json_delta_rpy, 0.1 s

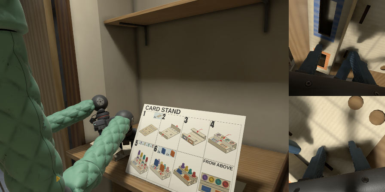R 659 10 18, 34 34 -88, 71 -71 0, 45. L 601 69 56, -7 -36 -93, 99 -9 -4, 55. Base. Camera -34 -711 464, 75 63 -18, 63 -77 -6

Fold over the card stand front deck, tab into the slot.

{"right": {"grip": 0.40}, "left": {"position": {"x": 2.1, "y": -0.4, "z": -1.0}, "grip": 0.49}}
